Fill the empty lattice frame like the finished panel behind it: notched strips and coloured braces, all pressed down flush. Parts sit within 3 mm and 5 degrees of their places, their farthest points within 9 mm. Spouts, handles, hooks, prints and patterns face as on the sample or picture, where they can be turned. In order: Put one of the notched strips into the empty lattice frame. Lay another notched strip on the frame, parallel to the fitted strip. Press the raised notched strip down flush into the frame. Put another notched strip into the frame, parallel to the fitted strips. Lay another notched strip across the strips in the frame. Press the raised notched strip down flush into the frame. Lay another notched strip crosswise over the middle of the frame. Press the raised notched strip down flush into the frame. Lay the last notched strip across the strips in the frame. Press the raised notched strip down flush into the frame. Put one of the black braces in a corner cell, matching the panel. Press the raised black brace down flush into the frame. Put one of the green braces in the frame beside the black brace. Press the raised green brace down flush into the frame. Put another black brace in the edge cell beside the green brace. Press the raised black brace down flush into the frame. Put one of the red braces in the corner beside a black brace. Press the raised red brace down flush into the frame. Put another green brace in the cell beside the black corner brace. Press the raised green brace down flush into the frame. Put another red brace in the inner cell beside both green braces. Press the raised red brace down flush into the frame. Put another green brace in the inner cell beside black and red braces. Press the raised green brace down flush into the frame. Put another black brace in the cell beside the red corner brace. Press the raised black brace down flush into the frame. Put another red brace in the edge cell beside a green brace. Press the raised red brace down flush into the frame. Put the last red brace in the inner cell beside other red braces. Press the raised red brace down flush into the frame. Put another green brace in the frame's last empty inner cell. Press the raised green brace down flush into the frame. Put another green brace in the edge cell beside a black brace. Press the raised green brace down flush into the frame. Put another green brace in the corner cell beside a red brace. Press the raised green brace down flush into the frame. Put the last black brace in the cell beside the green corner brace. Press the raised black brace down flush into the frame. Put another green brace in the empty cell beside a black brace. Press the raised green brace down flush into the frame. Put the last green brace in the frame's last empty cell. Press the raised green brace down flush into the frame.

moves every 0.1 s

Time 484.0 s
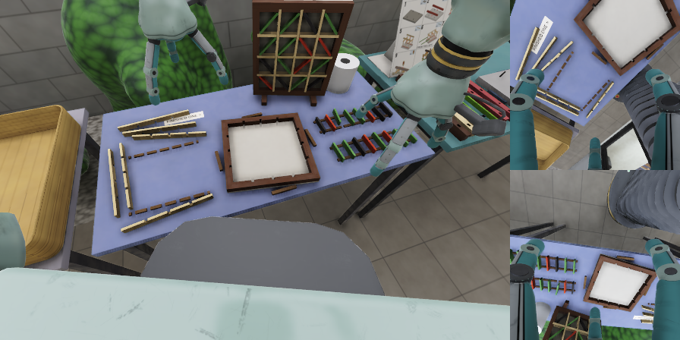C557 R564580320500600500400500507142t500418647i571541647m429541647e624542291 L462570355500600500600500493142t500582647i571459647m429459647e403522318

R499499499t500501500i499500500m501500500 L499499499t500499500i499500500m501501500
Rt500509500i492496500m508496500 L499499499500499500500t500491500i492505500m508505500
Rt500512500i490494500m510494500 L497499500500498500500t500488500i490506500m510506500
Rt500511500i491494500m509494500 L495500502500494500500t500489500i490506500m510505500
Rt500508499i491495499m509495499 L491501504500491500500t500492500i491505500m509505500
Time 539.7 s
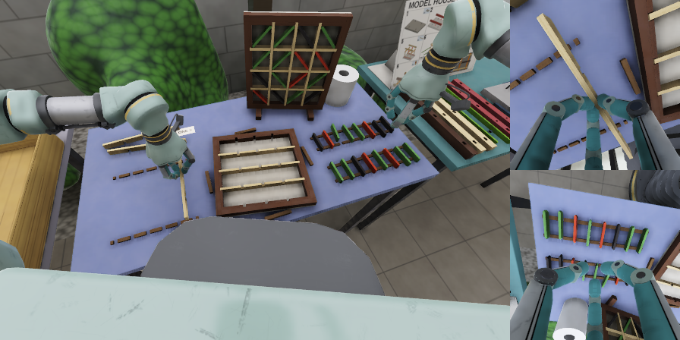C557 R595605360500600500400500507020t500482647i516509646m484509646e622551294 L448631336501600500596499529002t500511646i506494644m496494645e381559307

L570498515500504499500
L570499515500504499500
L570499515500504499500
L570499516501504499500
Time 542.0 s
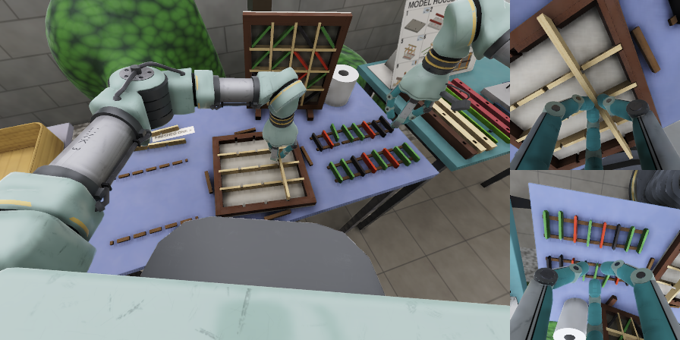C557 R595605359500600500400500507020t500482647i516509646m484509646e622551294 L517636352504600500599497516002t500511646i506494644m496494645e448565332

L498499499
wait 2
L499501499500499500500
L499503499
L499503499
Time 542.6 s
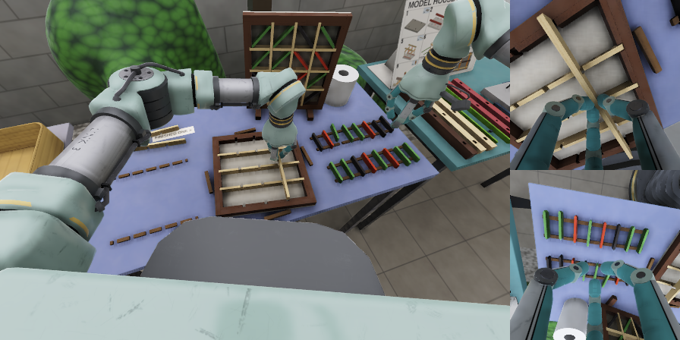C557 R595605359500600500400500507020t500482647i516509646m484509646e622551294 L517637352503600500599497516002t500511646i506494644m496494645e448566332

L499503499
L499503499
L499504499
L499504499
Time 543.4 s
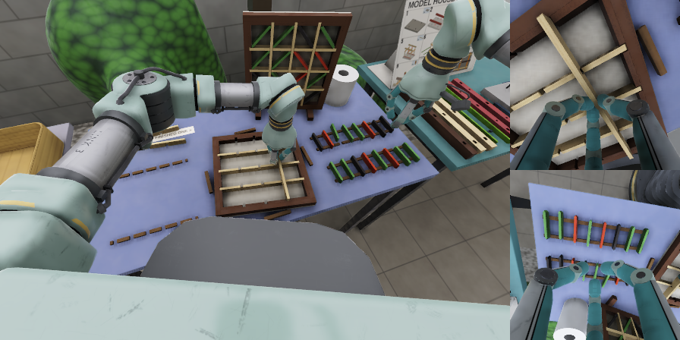C557 R595605359500600500400500507020t500482647i516509646m484509646e622551294 L517639352503600500599497517002t500511646i506494644m496494645e448567331

hold
Lt500480488i480513484m521515482
Lt500493497i493505496m508506495
Lt500501500i501500500m499500500
Lt500502500i502499500m498499500
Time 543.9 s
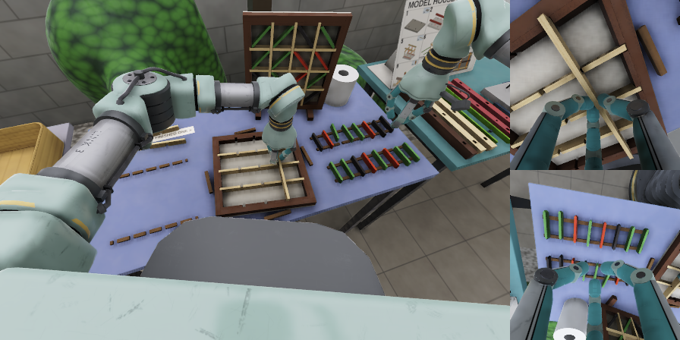C557 R595605359500600500400500507020t500482647i516509646m484509646e622551294 L517639352503600500599497517004t500513647i507494644m495494645e448567331

Lt500503500i502498500m498499500
Lt500503499i503498499m497498499
Lt500506499i506498501m491496500
Lt500505500i507498502m490497501
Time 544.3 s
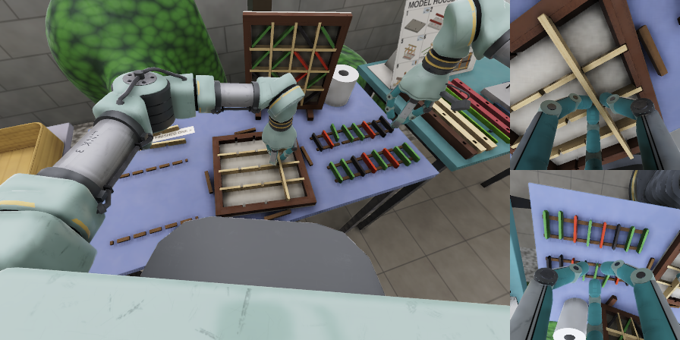C557 R595605359500600500400500507020t500482647i516509646m484509646e622551294 L517639352503600500599497517012t500517646i510492644m491491645e448567331

Li506498502
Lm496500501
L499498499i503499501
L498495499
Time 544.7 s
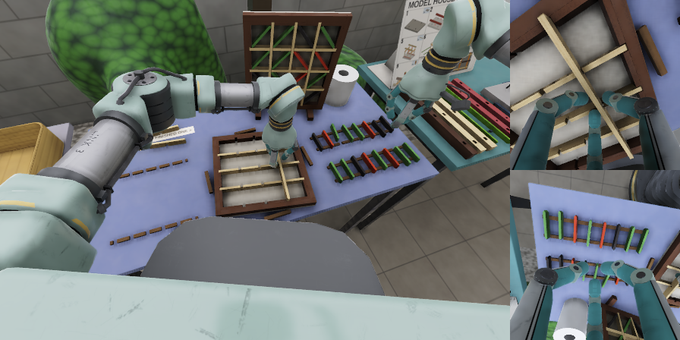C557 R595605359500600500400500507020t500482647i516509646m484509646e622551294 L517639352503600500599497517023t500520647i516490646m483490646e448567331

L498492499
L498488499
L499487498
L502488495500501499500
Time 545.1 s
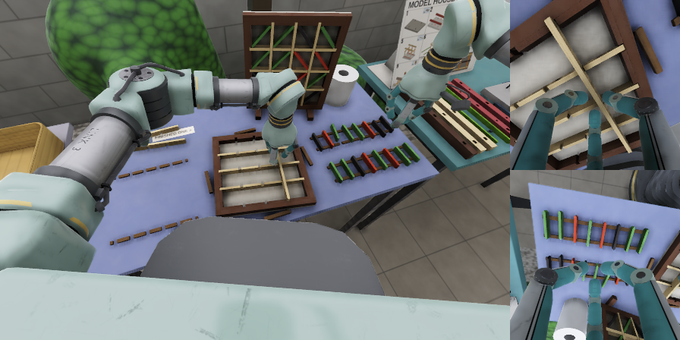C557 R595605359500600500400500507020t500482647i516509646m484509646e622551294 L517636352504600500599497517024t500520647i517490646m483490646e448566332

L506491492
L508495490501502498500
L509500490501502498500
L506505492
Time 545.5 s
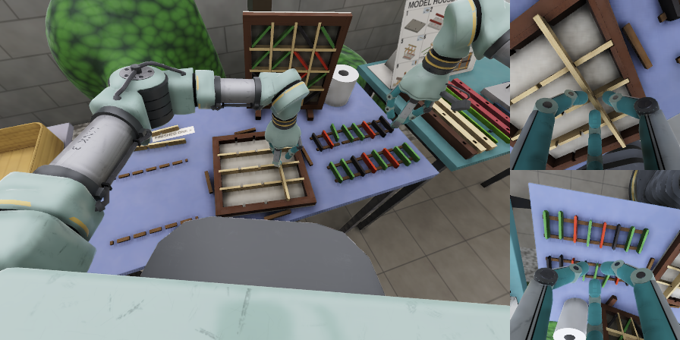C557 R595605359500600500400500507020t500482647i516509646m484509646e622551294 L519635350505600501599495515024t500520647i517490646m483490646e448565332

L503509495
L500512498
L499513499
L499513499m499500501
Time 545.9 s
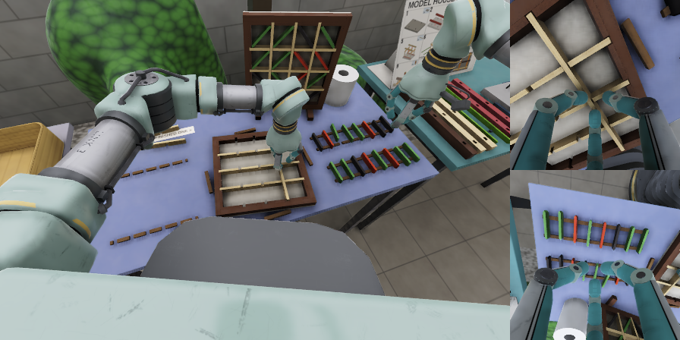C557 R595605359500600500400500507020t500482647i516509646m484509646e622551294 L520639349506600501599494514023t500520647i517490646m484490646e449567331

L499512499
L499511499
Li501500501
L499510499m498499502
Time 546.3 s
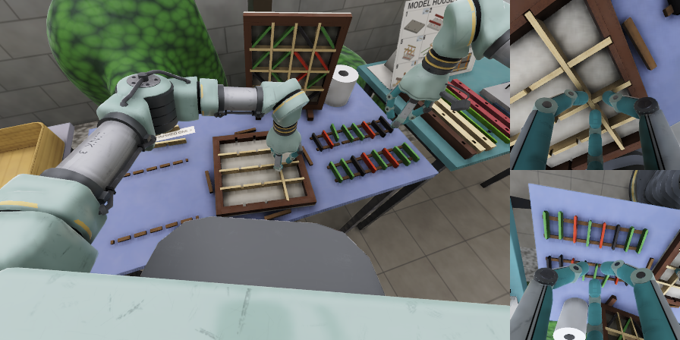C557 R595605360500600500400500507020t500482647i516509646m484509646e622551295 L520640350506600501599494514023t500520647i517491645m484491645e450568332

Lm498498502
Li501499502
L499510499
Lm498498503
Li502499503
L499507498m498497503
L499501498i503499503
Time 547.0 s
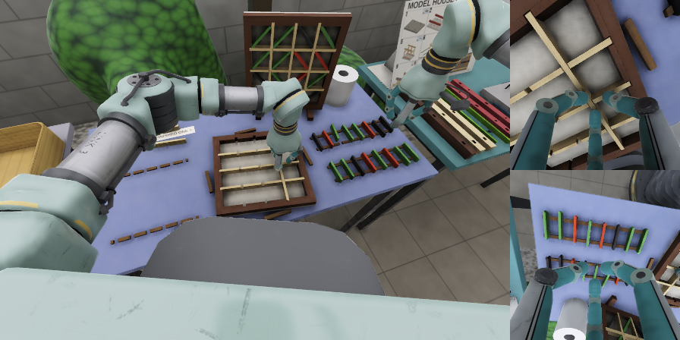C557 R595605360500600500400500507020t500482647i516509646m484509646e622551295 L520640350505600501599495514023t500520647i516490646m483491646e450568332

L497492499
L493481499500498499500m497497503
L482474501500493499500t500497499i498502499m502501499
L467475503500487499500t500498500i498501499m502502499
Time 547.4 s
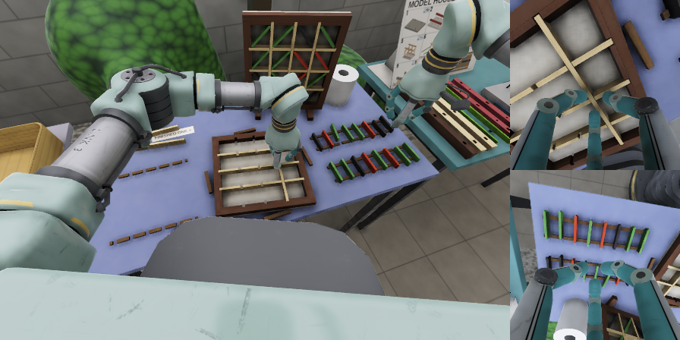C557 R594605359500600500400500507020t500482647i516509646m484509646e621551294 L518635349506600501598494516026t500520646i518490648m482488648e447565331

L451484506500481500500e456496499
L439491509500476501500e449501496
L433496510499473501500
L431498510499472501500
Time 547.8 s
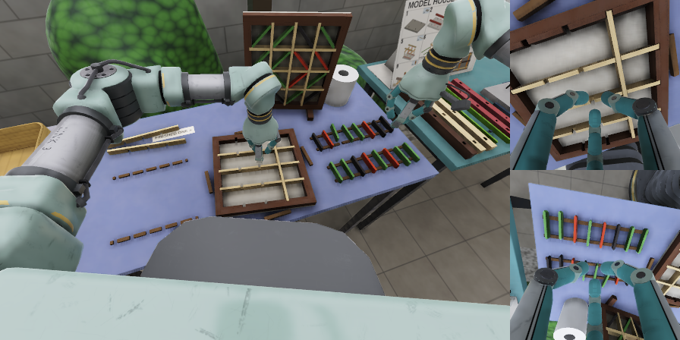C557 R595605359500600500400500507020t500482647i516509646m484509646e622551294 L501632352505600502592495540021t500519647i516491647m484490647e431564331

L430499510499472501500
L430499510499472501500
L429499510499472501500
L429499510499472501500
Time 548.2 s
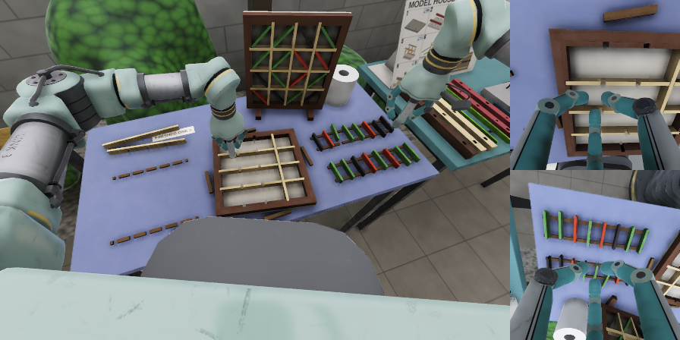C557 R595605359500600500400500507020t500482647i516509646m484509646e622551294 L479632356503600502575496566021t500519647i516491647m484490647e413564326

L429499510499472501500
L430499510499472501500
L430499511499472501500
L430499511499472501500
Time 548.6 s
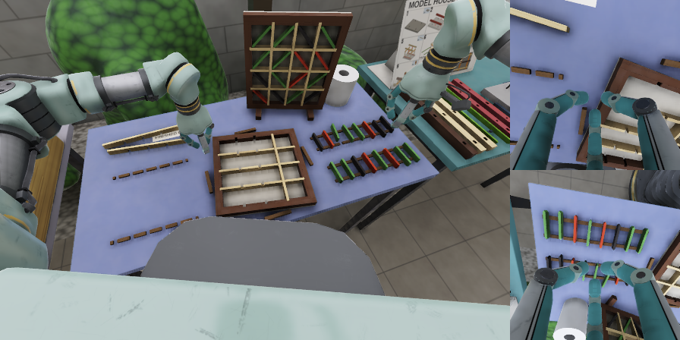C557 R595605359500600500400500507020t500482647i516509646m484509646e622551294 L456632360502600502550497587021t500519647i516491647m484490647e397564318

L430499511499471501500
L430500510499471501500
L430502510499472501500
L430505510500472500500
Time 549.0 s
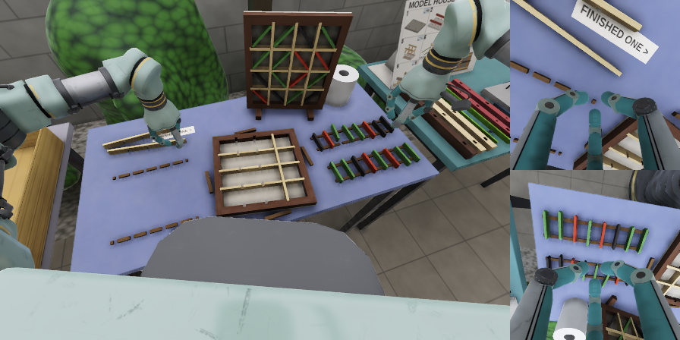C557 R595605359500600500400500507020t500482647i516509646m484509646e622551294 L433632364501600501520499598021t500519647i516491647m484490647e386563310

L431509510500473500500
L433512510499473500500
L443513508499477501500
L457510506500482501500
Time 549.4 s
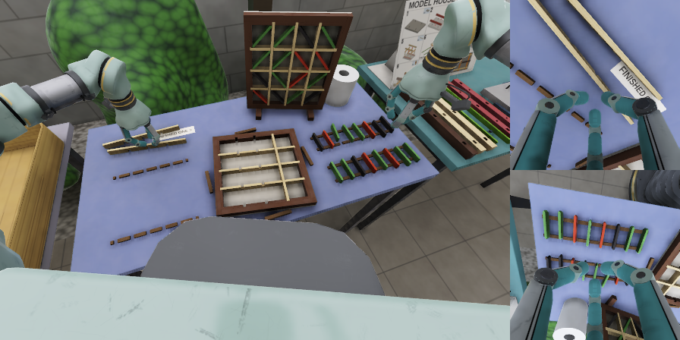C557 R595605359500600500400500507020t500482647i516509646m484509646e622551294 L412636368501600500489500599021t500519647i516491647m484490647e381564305

L473506503500489501500
L486502501
L495499500500498500500
hold
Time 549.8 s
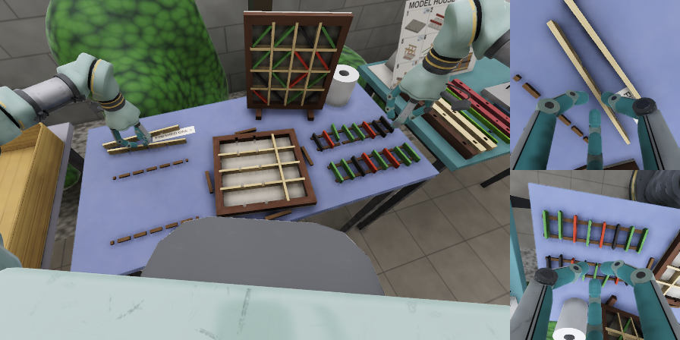C557 R595605359500600500400500507020t500482647i516509646m484509646e622551294 L404638369500600500480500598021t500519647i516491647m484490647e380565303

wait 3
L501499499
L502499499
hold
hold
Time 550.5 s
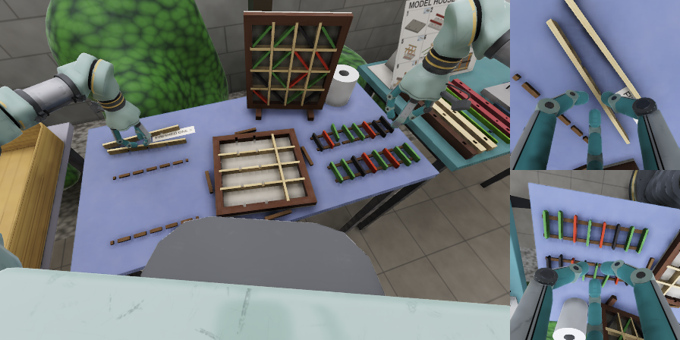C557 R595605359500600500400500507020t500482647i516509646m484509646e622551294 L405638369500600500480500598021t500519647i516491647m484490647e380565303

L501498499
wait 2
L498502498
L497506498
L496512498
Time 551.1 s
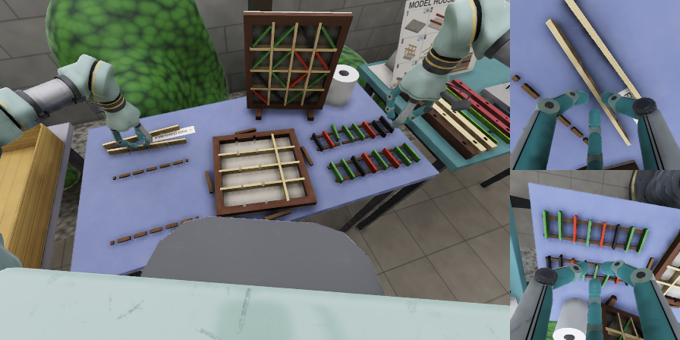C557 R595605359500600500400500507020t500482647i516509646m484509646e622551294 L404639369500600500480500598021t500519647i516491647m484490647e380566303

L498514498
L499513498
L500510499
hold
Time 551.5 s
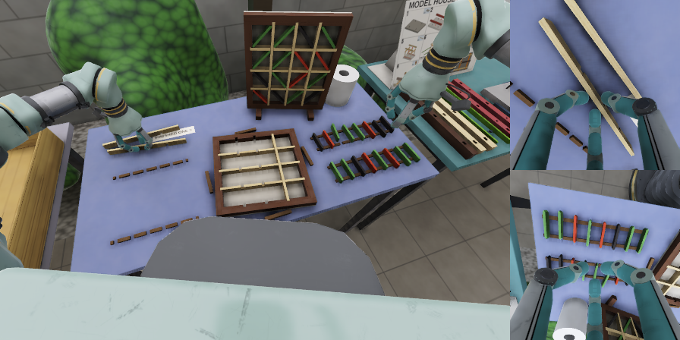C557 R595605359500600500400500507020t500482647i516509646m484509646e622551294 L404643368500600500480500598021t500519647i516491647m484490647e380568303

L501502499
hold
Lt500496500i495503500m505503500
Lt500495500
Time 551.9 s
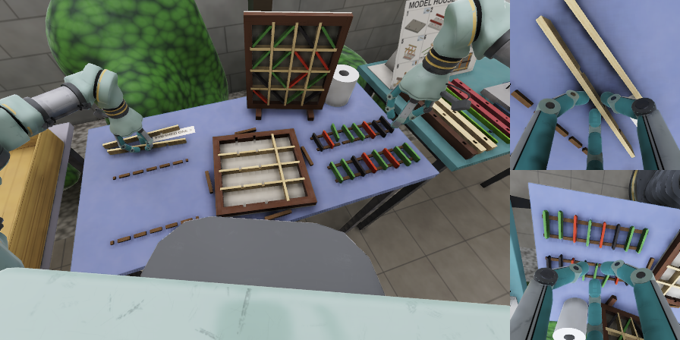C557 R595605359500600500400500507020t500482647i516509646m484509646e622551294 L404644368500600500480500598017t500517647i514492647m485491647e381568303

Lt500495500i494503499m505503499
Lt500495500i494503499m506503499
Lt500500499i495503500m505503500
Li500501500m505503500
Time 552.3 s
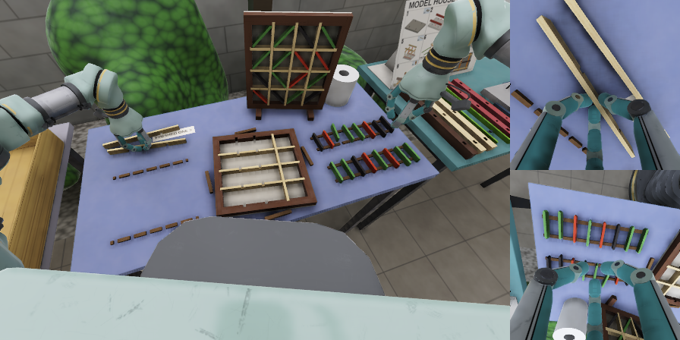C557 R595605359500600500400500507020t500482647i516509646m484509646e622551294 L404644368500600500480500598009t500515647i509494647m491494647e381568303

Lt500501499m505504499
Lt500498499i497502498m502502498
Lt500488495i485509491m513509491
Lt500478488i473516480m524515480
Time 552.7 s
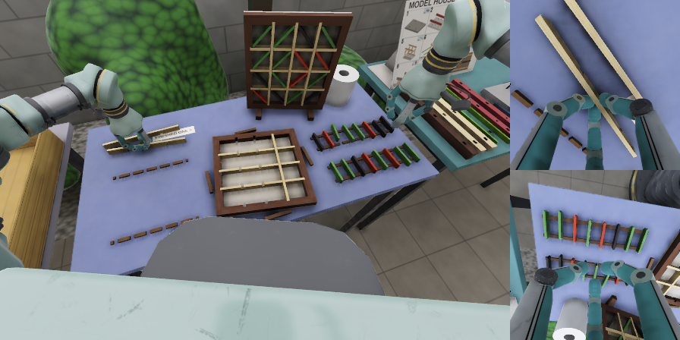C557 R595605359500600500400500507020t500482647i516509646m484509646e622551294 L404644368500600500480500598003t500514646i506495646m494496646e381568303

Lt500472483i470519473m530518472
Lt500474483i471518473
hold
hold
